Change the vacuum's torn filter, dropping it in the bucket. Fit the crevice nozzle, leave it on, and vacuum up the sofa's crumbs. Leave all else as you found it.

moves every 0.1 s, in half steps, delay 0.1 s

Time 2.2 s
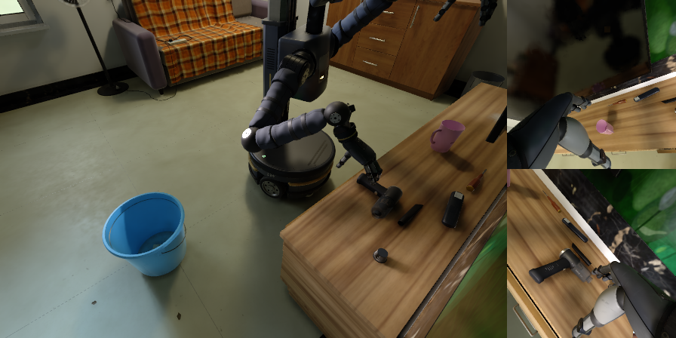C543 R582646402500600500584500446096t515488623i521606624m504606625r487607622l472604602e496637437 L657550469500600500415500553096t515512623i521394624m504394625r487393622l472396602e640539554

hold
B500500498
B500500492
B500500484
B500500475
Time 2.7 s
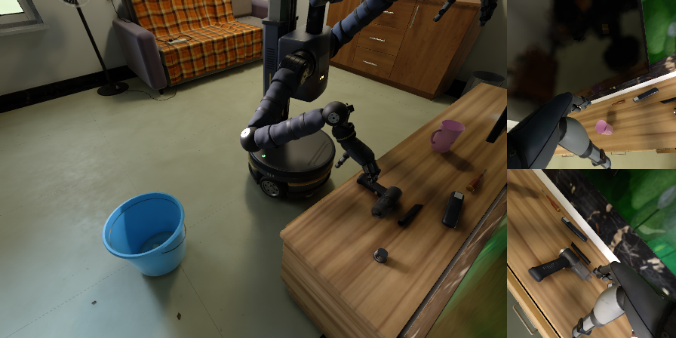C543 R579646402500600500583500445096t515488623i521606624m504606625r487607622l472604602e493637438 L655550466500600500417500555096t515512623i521394624m504394625r487393622l472396602e640539552

R498500500 L498500499 B500500468
B500500461
R498500500 B500500454
B500500447
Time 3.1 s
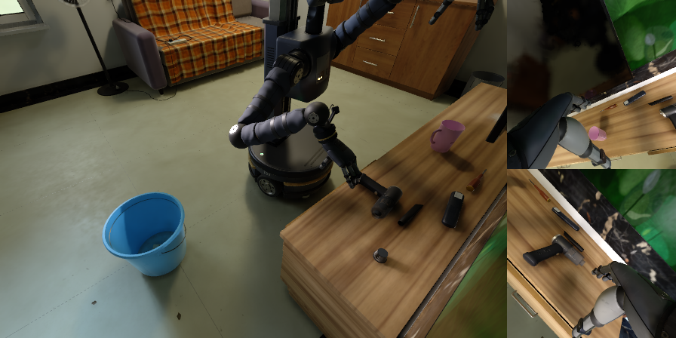C543 R560646399500600500576500435096t515488623i521606624m504606625r487607622l472604602e480637446 L643550455500600500424500565096t515512623i521394624m504394625r487393622l472396602e638539541

B500500442
B500500437
R498500500 L498500500 B500500432
B500500428
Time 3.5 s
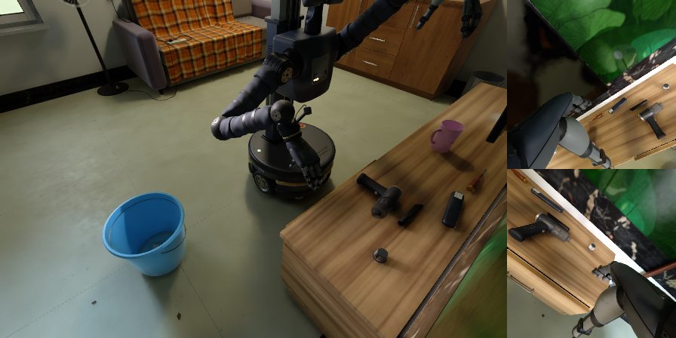C543 R526646401500600500560500420096t515488623i521606624m504606625r487607622l472604602e461637462 L619550437500600500440500580096t515512623i521394624m504394625r487393622l472396602e634539525

L498498499 B500500425
R500498500 B500500422
B500500420
B500500419
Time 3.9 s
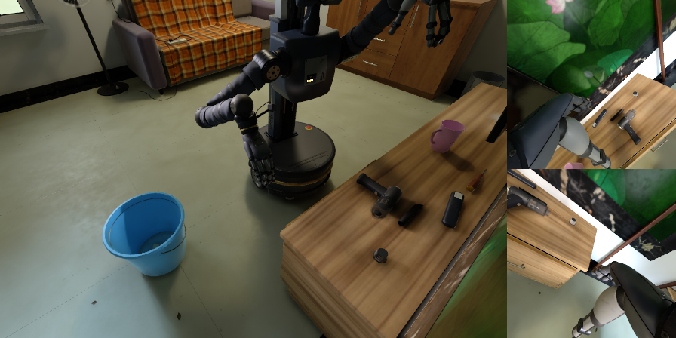C543 R490646412500600500539500408096t515488623i521606624m504606625r487607622l472604602e441637487 L588549424500600500461500592096t515512623i521394624m504394625r487393622l472396602e624539506

B500500419
B500500419
B500500420
B500500422
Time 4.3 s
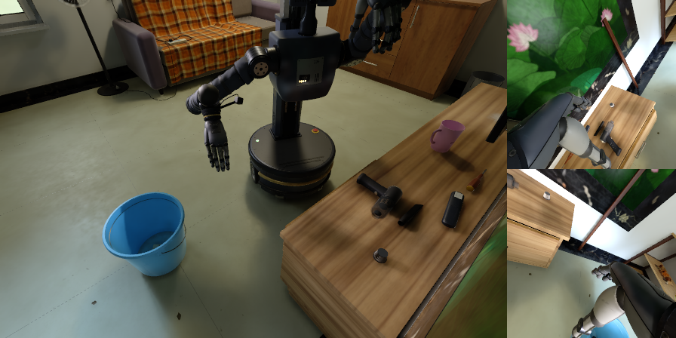C543 R460646429500600500518500402096t515488623i521606624m504606625r487607622l472604602e428637516 L559549419500600500482500598096t515512623i521394624m504394625r487393622l472396602e610539489

B500500426
B500500429
B500500434
B500500439
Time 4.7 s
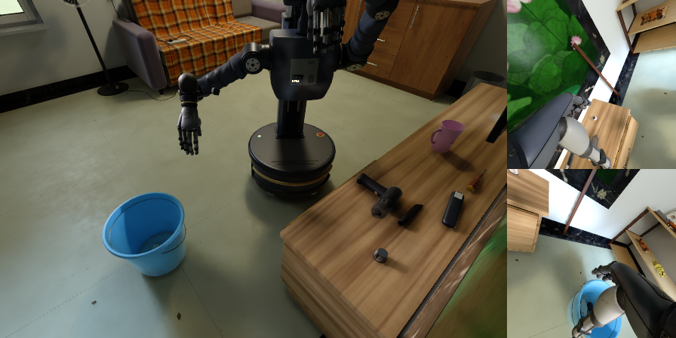C543 R435646453500600500496500400096t515488623i521606624m504606625r487607622l472604602e423637545 L529549421500600500504500600096t515512623i521394624m504394625r487393622l472396602e594539478

L502500500 B500500444
B500500450
L502500500 B500500457
R501500498 B500500464
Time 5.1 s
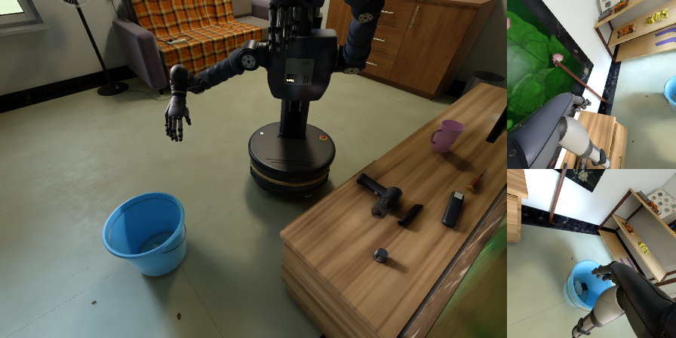C543 R420646472500600500480500402096t515488623i521606624m504606625r487607622l472604602e423637565 L509549426500600500520500598096t515512623i521394624m504394625r487393622l472396602e582539472

B500500471
L502500500 B500500479
B500500487
R501498498 L504500499 B501500494
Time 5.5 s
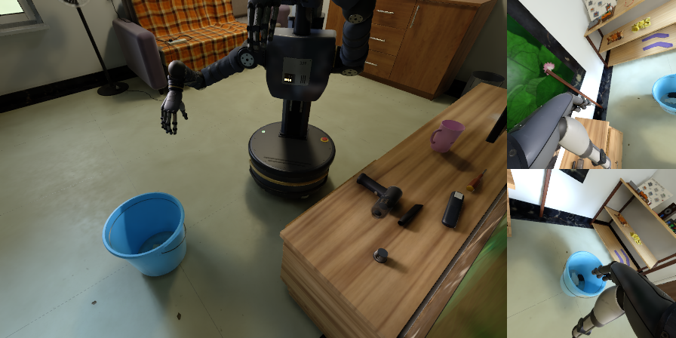C543 R415646481500600500473500404096t515488623i521606624m504606625r487607622l472604602e424637574 L500549429500600500526500596096t515512623i521394624m504394625r487393622l472396602e576539470

B507500499
B520500501
B536500501
B548500500
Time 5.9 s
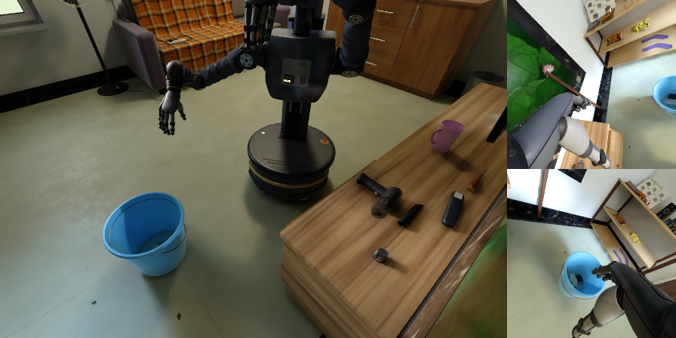C543 R413645473500600500473500404096t515488623i521606624m504606625r487607622l472604602e421637566 L498549422500600500527500596096t515512623i521394624m504394625r487393622l472396602e574539462

B553500500
B554500500
B550500500
B542500500
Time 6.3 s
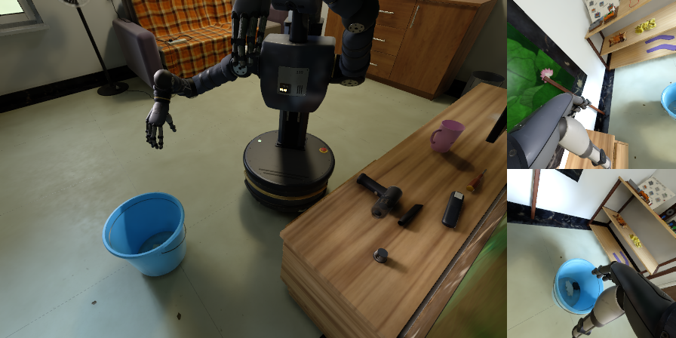C543 R406646450500600500473500404096t515488623i521606624m504606625r487607622l472604602e415637543 L492550398500600500527500596096t515512623i521394624m504394625r487393622l472396602e568539439

B529500500
B513500500
B502500504
B499500514
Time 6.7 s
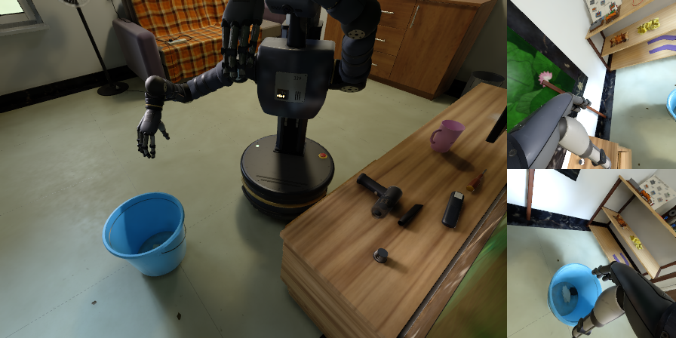C543 R405646443500600500473500404096t515488623i521606624m504606625r487607622l472604602e413637535 L490550391500600500526500596096t515512623i521394624m504394625r487393622l472396602e566539432

B499500527
R503502497 L503502495 B500500538
B500500548
R501498498 B500500557
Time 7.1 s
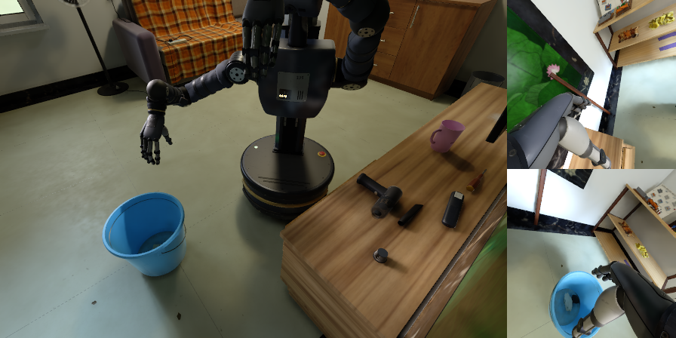C543 R414646428500600500484500401096t515488623i521606624m504606625r487607622l472604602e411637521 L504550386500600500516500599096t515512623i521394624m504394625r487393622l472396602e575539435

L502500500 B500500564
B500500569
B500500573
B500500575
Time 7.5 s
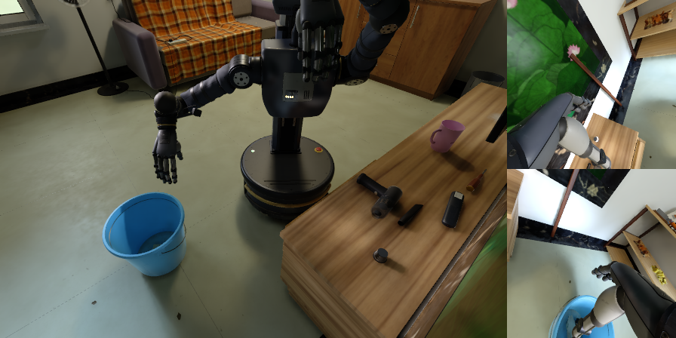C543 R435646403500600500505500400096t515488623i521606624m504606625r487607622l472604602e413637494 L532550381500600500495500600096t515512623i521394624m504394625r487393622l472396602e592539444

R502500500 L502500501 B500500576
B500500574
B500500571
B500500566
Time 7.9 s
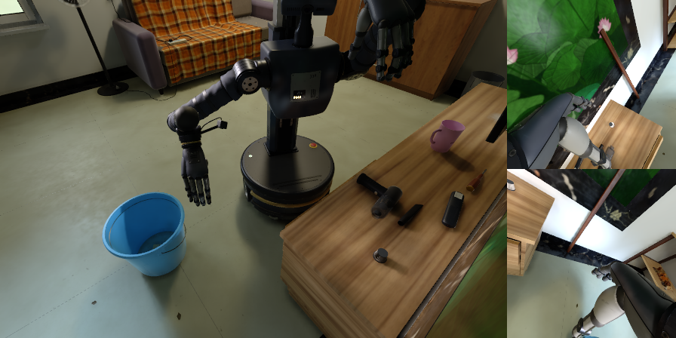C543 R464646382500600500528500404096t515488623i521606624m504606625r487607622l472604602e422636465 L564550383500600500472500596096t515512623i521394624m504394625r487393622l472396602e607539458

R498500500 B500500559
B500500550
R499500502 L498498500 B500500540
L498498499 B500500530
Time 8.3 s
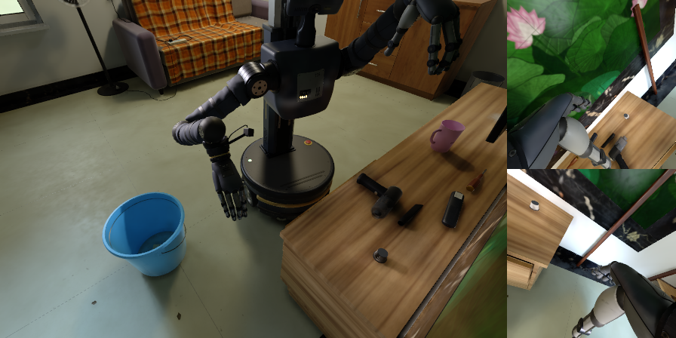C543 R486646371500600500543500410096t515488623i521606624m504606625r487607622l472604602e431637447 L585550388500600500457500590096t515512623i521394624m504394625r487393622l472396602e616539469

R498500500 B500500519
L498500500
R498500500 L496500501
hold
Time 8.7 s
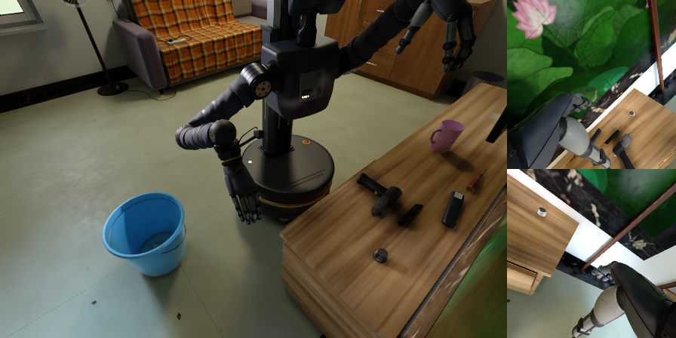C543 R491646369500600500546500411096t515488623i521606624m504606625r487607622l472604602e434637443 L588549390500600500454500589096t515512623i521394624m504394625r487393622l472396602e617539471

L500500500
hold
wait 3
Ri501500500r500492501l500499501
Ri502500500m501500500r500462496l502480507
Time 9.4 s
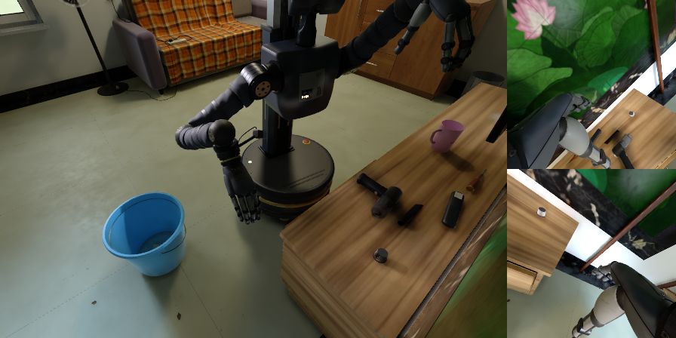C543 R491646370500600500546500411096t515488623i521606624m504606625r487607622l472604602e434637443 L588550390500600500454500589096t515512623i521394624m504394625r487393622l472396602e617539471

Rm502500500r502437471l505448499
Ri502500500m502500500r502445450l507437472
Rr502471451l505457452
Rr501494471
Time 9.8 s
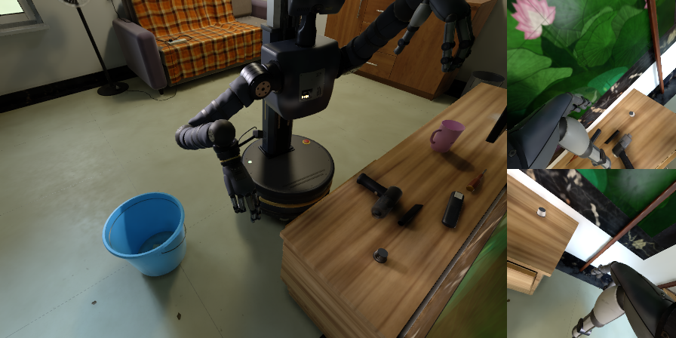C543 R491646370500600500546500411096t515488623i523605624m506606625r489541585l478544591e434637443 L588550390500600500454500589096t515512623i521394624m504394625r487393622l472396602e617539471

hold
Rr501501497
R514498499500494500500t500501500i500499500m500499500l501500498 L504522501500498500500t500497501i500502501m500501500r500501500l500501500
R538496495500482500500r500501499 L513562501500496500500t500489503i500505502m500503501
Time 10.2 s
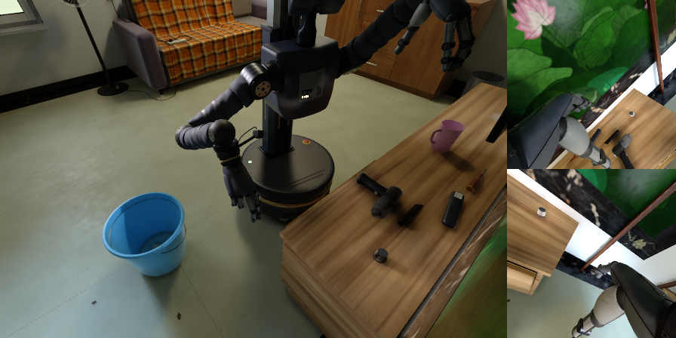C543 R491646370500600500546500411096t515488623i524605624m506606625r490540567l478539561e434636442 L588550390500600500454500589096t515512623i521394624m504394625r487393622l472396602e618539471

R556496492500476500500t500504501i500496501m500498500 L522590499500494500500t500493502i500503501m500502500r500502500l500501501
R564496492500474500500t500502501i500499501m500498500l500500499 L525596500500492500500t500501500i500501500r500502500l500502501e558526500
R562494493500472500500t500502501i500498501m500497500 L521596501500492500500t500501500m500499500r500503500l500501501e550524502
R560494493500472498500 L519594501500494500500t500504499m500501500r500502500l500501501e543528499
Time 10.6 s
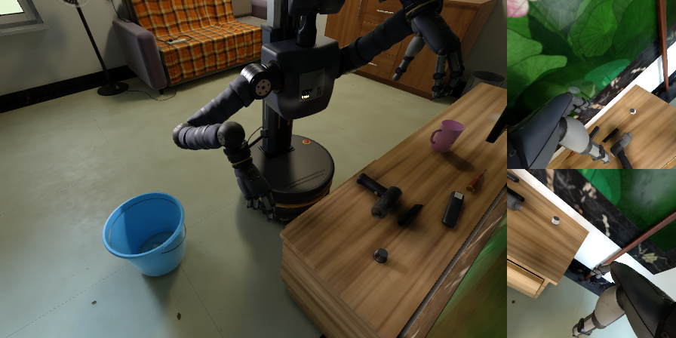C543 R503645368499600500562501421096t515491624i524603625m506604625r490541566l479539560e434628434 L593569390500600500449500586094t515507625i521400626m504396625r488396622l472398603e631545471

R560496493500474498500t500505501i500498500 L521596501500494502500t500497501i500498499r500502500l500501501e540532496
R562496491500474498500t500517503i499492502m500493501r500500498l500500498 L521596501500492500500t500482503i500505501m500506500
R562494491500472498500t500504501i500499500m500498500r500499500l501500500 L521594501500492500500t500499500i500498499m500499500r500502500l500502501
R560494493500472500500t500519502i499490502m500489500r500500498l500500499 L521594501500494500500t500482502i500504501m500505500r500502500
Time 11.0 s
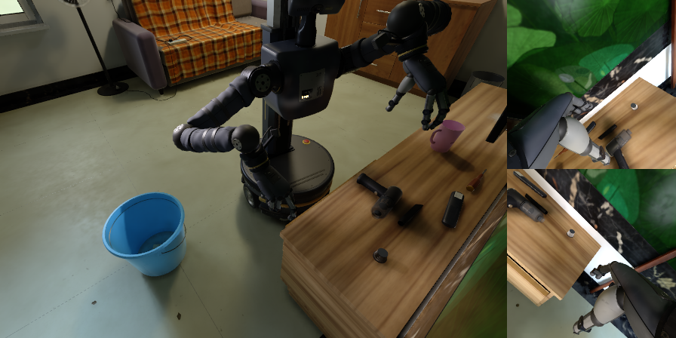C543 R518644366500600500579500438081t515502626i523597627m506599626r490540565l479539559e442628424 L597593390500600499444500583079t515497627i521407628m504399626r488398622l472399604e639552470

R560494493500474500500t500494498i500501499m500499499r500500501l500500501 L521596501502494500500t500508498i500492498m500502500r500503500l500502501e523532492
R562496493500474498500t500509501i500496501m500493500r500500499l500500499 L519596501500492500500i500495498e518532491
R560496493500472498500t501523498i500489500m500487499r500500498l500501498 L519594501500492500500t500510498m500502500r500503500e518536489
R560496493500472500500t500496499i500502499m500499500r500500501l500500501 L521594501500494500500l500501501e517538487
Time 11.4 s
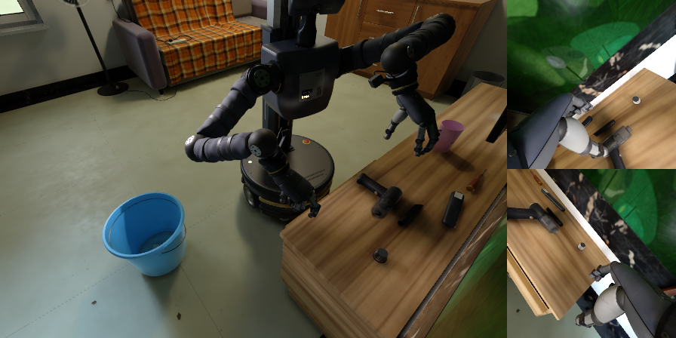C543 R530643365500600500589500454074t515505626i523595627m506594625r490540565l479539559e454632415 L601612390500600500440500580085t515502625i521404627m504401626r488401622l472401605e644560468

R560494493500474500500t500507499i500496500m500494500r500500499l501500500 L520596499500494500500t500499499i500496498m500503499r500502500l500502501e515540488
R560494493500474500500t500481498i501507498m500508500r500500502l500500501 L521596501500492500500m500502500e513544486
R560496491500474500500t500490498i501501499m500504500l500500501 L521596501500492500500t500494501r500502500l500502501e511544487
R562496491500474498500 L521594501500492500500t501472500i500508501m500508500e509544487
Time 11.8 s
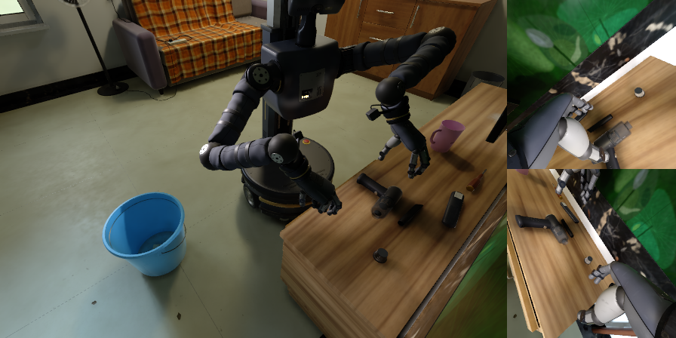C543 R544642363499600501596501473069t515508626i524592626m506590625r490540565l479539559e468633407 L606634390500600500436500577083t515502624i520405627m504404625r488403621l472404606e647570465

R560496493500472498500t500497499i500502500m500499500 L521594501500494500500t500498500i501498498m500503500r500503500l500501501e507548486
R560496493498472500500t500508501i499497501m500494500r500500499l501500499 L518596499500494500500t500497500i500497499e505550486
R546496495498480500500t500501500i500498500m500499500r500500501l501500500 L516574500500494500500t501482497i500507499m500506500e501538489
R522496499t500510500i500496500m500497500r500500499l500500499 L506532500t500507499i500500498m500499500e501518496
